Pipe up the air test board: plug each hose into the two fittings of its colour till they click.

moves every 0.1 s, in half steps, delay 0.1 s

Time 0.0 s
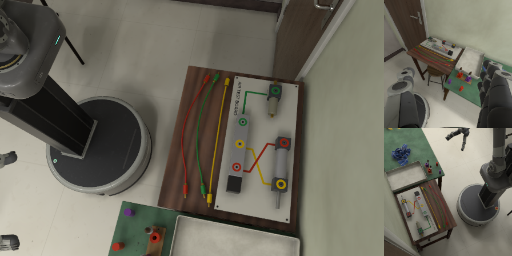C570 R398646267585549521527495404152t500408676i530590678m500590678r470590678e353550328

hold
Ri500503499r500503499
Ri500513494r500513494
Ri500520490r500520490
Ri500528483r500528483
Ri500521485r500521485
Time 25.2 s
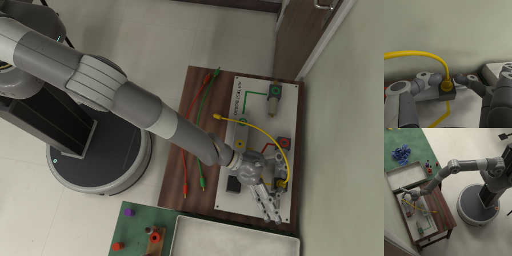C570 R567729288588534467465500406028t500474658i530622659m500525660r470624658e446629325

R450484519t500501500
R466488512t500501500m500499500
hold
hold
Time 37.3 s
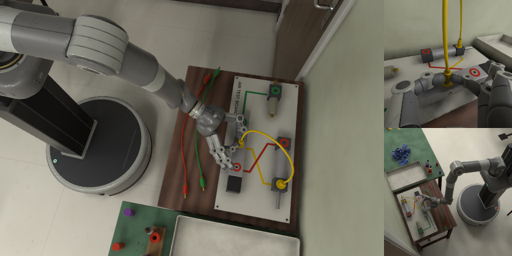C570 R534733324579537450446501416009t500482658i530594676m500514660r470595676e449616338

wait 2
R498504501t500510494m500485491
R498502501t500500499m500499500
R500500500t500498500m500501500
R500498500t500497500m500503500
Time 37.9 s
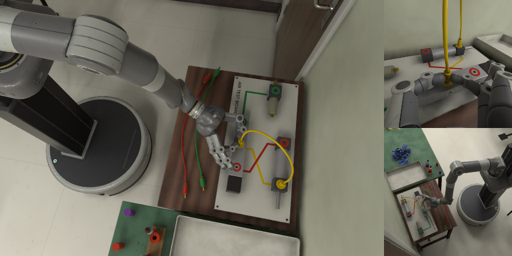C570 R534733324578537450446501416009t500482658i530594676m500514660r470595676e449616338

R504488499t500496500m500504500
R507478496t500496500m500504500
R511478494t500498500i500507497m500503500r500507497
R511484494i500513494r500512494
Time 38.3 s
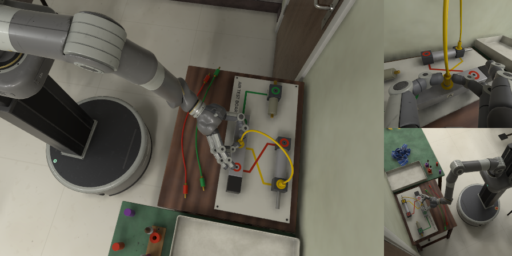C570 R535730323578537450446501416017t500478658i530595676m500518660r470595676e449613338

R509490495i500519489r500517490
Rt500501500i500516490r500516490
Ri500514490r500514490
Ri500511491r500511492
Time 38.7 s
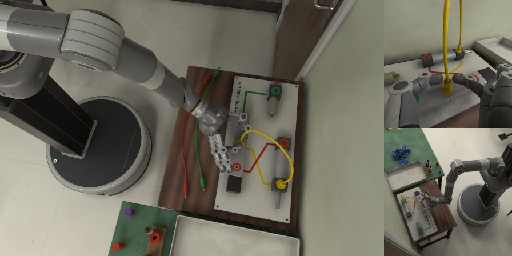C570 R536728322578537450446501416018t500478658i530614665m500519660r470614665e448612338

Rt500504500i500508493m500495500r500509493
Rt500505500
R499502503m500494500
Rt500504500m500494500
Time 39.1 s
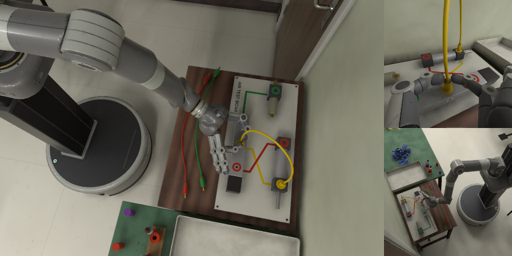C570 R536728322578537450446501416011t500481658i530624658m500515661r470625657e448612338

Rt500501498m500495497r500499500
Rt500506496i500494505m500487492r500496503
R499504498t500512492i500493506m500480486r500493506
R499506498t500515491i500492506m500477484r500492506
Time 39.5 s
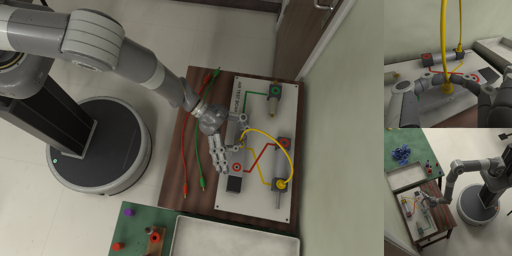C570 R536728323578537450446501416007t500482657i530621660m500513659r470622659e448612338

R499510498t500517490i500492506m500474482r500492506
R498514501i500492506m500474483r500492506
R498520501i500492505r500492505
R497524499i500492505r500492505
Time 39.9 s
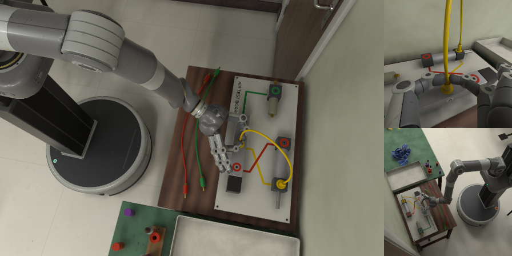C570 R536729322579536450446501416004t500484656i530612667m500511658r470612666e449613338

R496530499i500492505r500492505
R494534500i500492505r500492505
R494538500i500492504r500492505
R494538500i500493503r500492504
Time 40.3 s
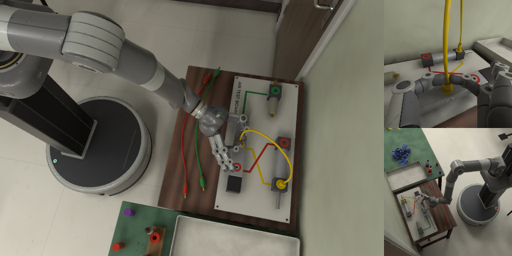C570 R537729322579536450446501416004t500484656i530602673m500512658r470602673e449614338

hold
Rt500516491i500496502
hold
R492528503r500495502
R494516502
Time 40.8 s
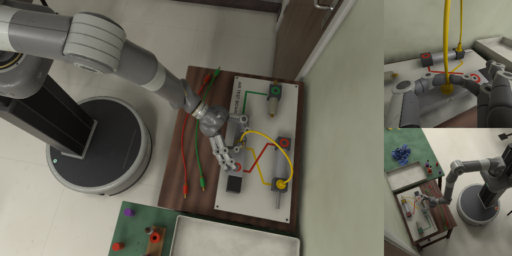C570 R537730322578536450446501416004t500484656i530595676m500511658r470600674e449614338

R498504501
R498498501
R500496500
R500502500
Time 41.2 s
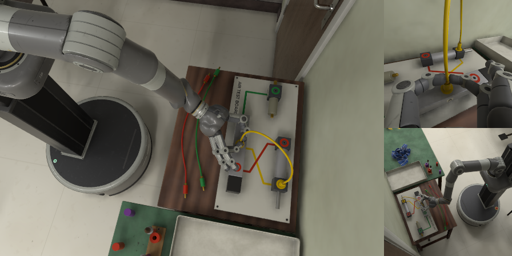C570 R537730322578538450446501416003t500484656i530594677m500511658r470598674e449613338

R500510500t500516491m500475484r500495502
Rt500513494i500499500m500480488r500494503
Rt500514493m500477486r500495503
Rt500516491m500475483r500496502
Rt500517490i500501500m500473482
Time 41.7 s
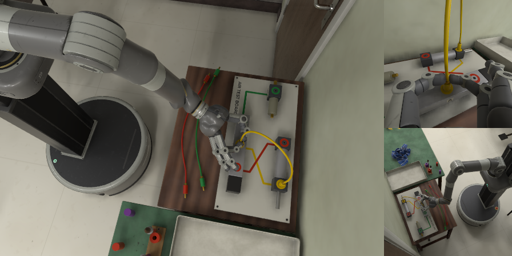C570 R537730322578537450445501416003t500484656i530593677m500511658r470598675e449614338

Rm500474483
R500506500t500510494i500509496m500482489r500504498
R500502500t500499499i500519489m500499497r500517490
R498500501t500490502i500522486m500511501r500518489
R495500504t500489503i500519487m500514502r500519487
R484496510t500489503i500512491m500514502r500513490
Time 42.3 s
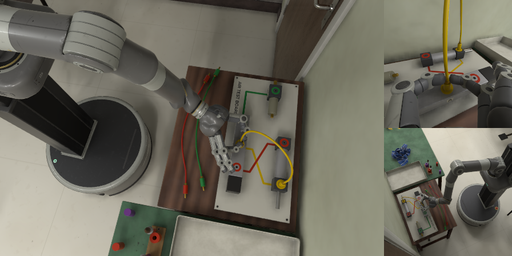C570 R537730322578537450446501416009t500482656i530610668m500514658r470612667e449613338

R472490518t500495500i500508494m500506501
R460484526t500499499i500505496m500501500
R455484528
R470490519
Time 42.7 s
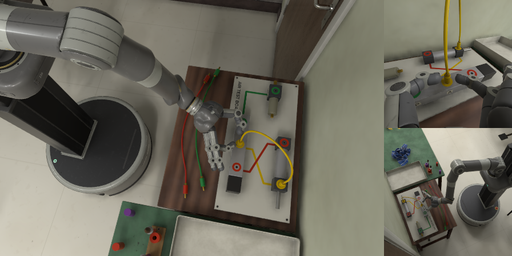C570 R531728326578537450446501416029t500473658i530623658m500525660r470624658e448610339

Rm500499500
hold
hold
R480496509500496500500e494494489
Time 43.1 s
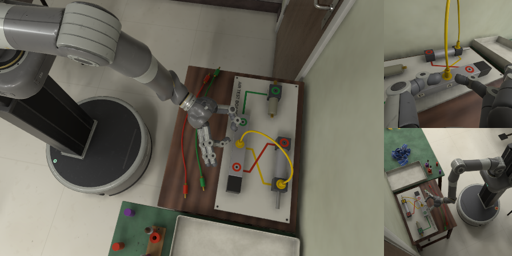C570 R527727328578537450446501416028t500474658i530624657m500524660r470624657e448608339

R463492515500492500500
R460492507501484502500
R466496495499476504500
R473500482499468504500
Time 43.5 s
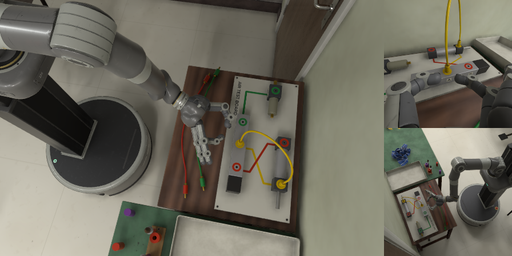C570 R521725330581538456452501412027t500474658i530624657m500524660r470624657e446606336

R477502476500464506500
R480502473501464508500
R484500472499464511500
R486500471500464513500
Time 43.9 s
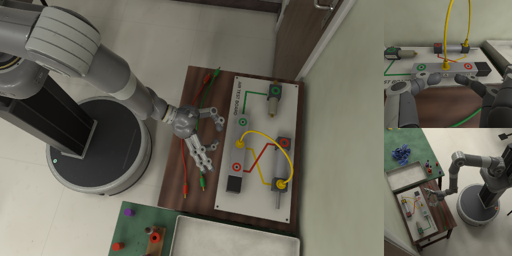C570 R516726326588541477475499403027t500474658i530624657m500524660r470624657e440600328

R486502471500464513500
R486502471498464513500
R488502470497466516500e479478488
R490500470495466516500e484480495
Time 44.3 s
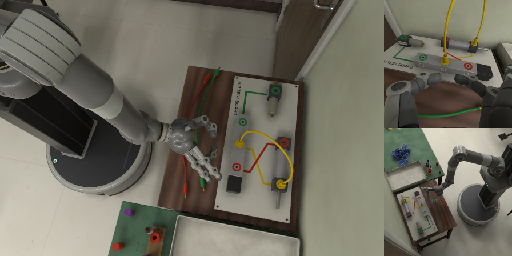C570 R513726321587549500502497400027t500474658i530624657m500524660r470624657e433595322

R491500473495466516500
R491500473493468517500
R490500472492468520500
R492502475490468520500
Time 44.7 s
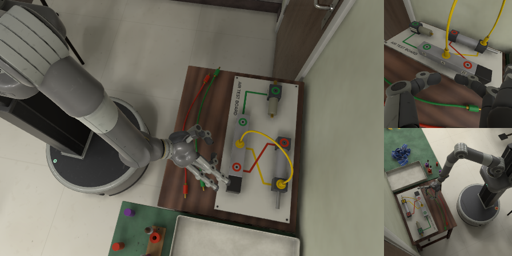C570 R510727315578560518527494404027t500474658i530624657m500524660r470624657e430592321

R492502475489468518500
R492500477487470519500
R492502475486470520500
R493500479483470518500
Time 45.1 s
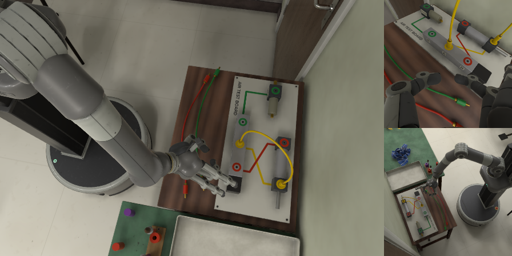C570 R508727310563572530549493413027t500474658i530624657m500524660r470624657e430591322

R493502479483472518500
R494502481483472518500
R494502481481472517500
R494502481478474516500
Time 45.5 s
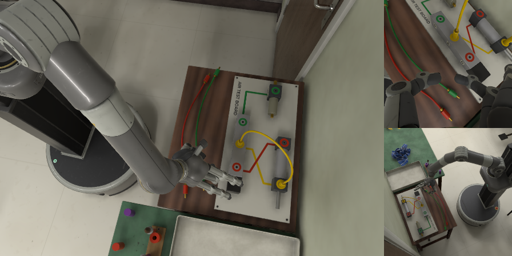C570 R506728305545583532568491428027t500474658i530624657m500524660r470624657e435592328

R492502484478476516500
R492500484477476514500
R494500483475476513500
R494502483473476513500
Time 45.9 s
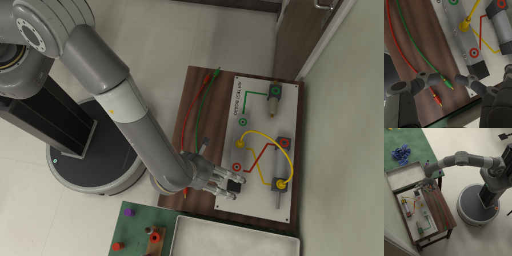C570 R504728301530592525582489444027t500474658i530624657m500524660r470624657e440593336

R494504483473476513500
R492504484472476512500
R490504484472478510500
R490504484471480508500
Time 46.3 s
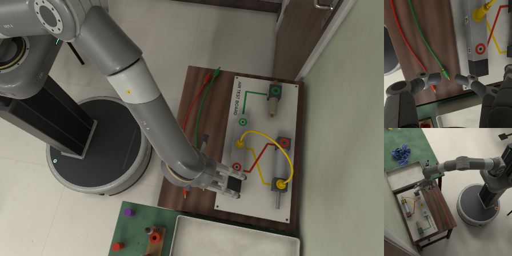C570 R502729296518598510592487463027t500474658i530624657m500524660r470624657e444594346

R490504484470480506500
R490506484468478505500
R488508483470480504500
R488508483472484503500
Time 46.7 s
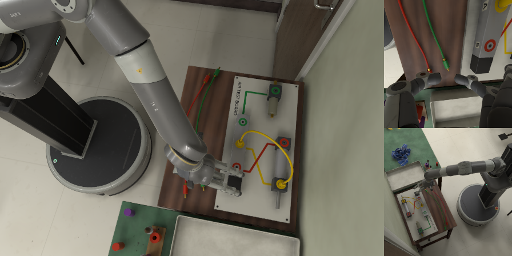C570 R500730292513599490597485481027t500474658i530624657m500524660r470624657e447595356

R487510481475486502500
R485516482481488500500
R483518481487492500500
R489512487
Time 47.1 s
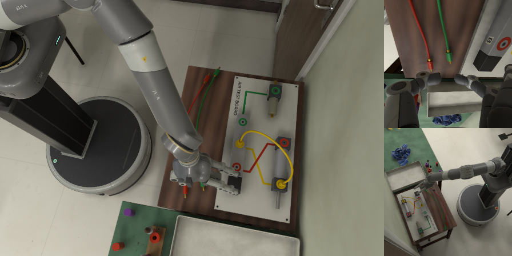C570 R497732288514596475599484495027t500474658i530624657m500524660r470624657e448596363

hold
hold
hold
R478514499497500499500
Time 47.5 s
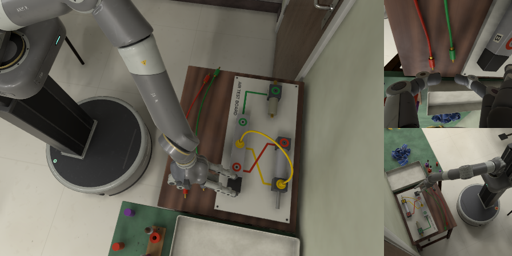C570 R496734286514595472599485497027t500474658i530624657m500524660r470624657e448597362

R458528500t500503499i500499501m500495498r500499501
R456538500t500502500i500501500m500498500r500501500
R466544499t500504499i500498502m500494498r500498502
R478544499t500501501i500500499m500501501r500500499
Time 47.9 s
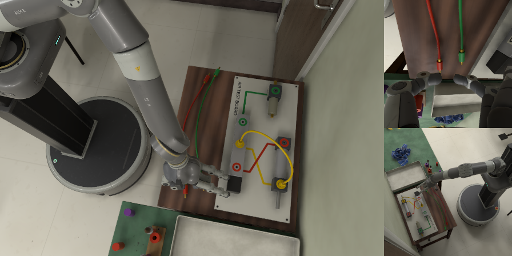C570 R489739286515595471599484497023t500475657i530624657m500521659r470624657e448596358

R492538501m500501501e504518473
R498526501i500504496r500503498e502514482
R500518500i500505496r500503497e503510490
Rr500504496e502506495
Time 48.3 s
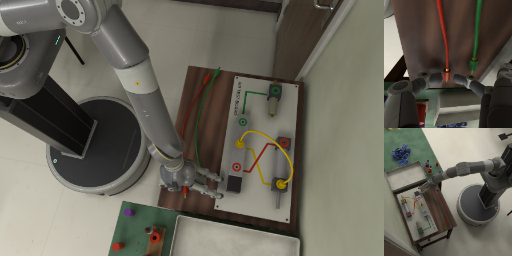C570 R487747286514595471599484497022t500476658i530620661m500521660r470621660e448599353

Rr500502498
Ri500501499r500501499
hold
hold
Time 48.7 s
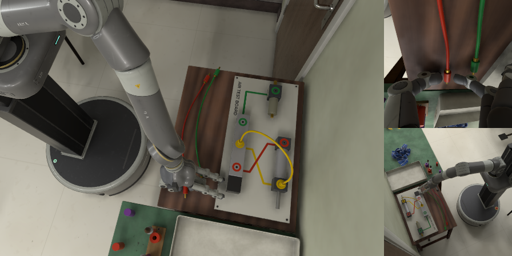C570 R487748286515595471599484497022t500476658i530625657m500522660r470625657e449600352

R499504498
R498506494
hold
hold
Rt500499500
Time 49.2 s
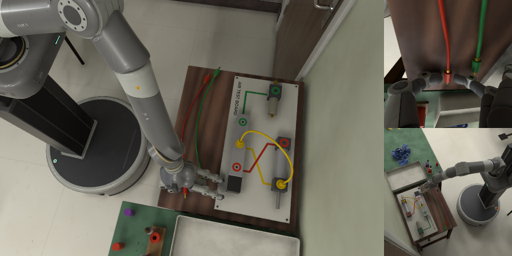C570 R486749285514595471599484497022t500476658i530624657m500522660r470625657e449601351

hold
Rt500504500m500496500
R500502500t500505500m500495500
R500504500m500495500
Rt500504500m500495500
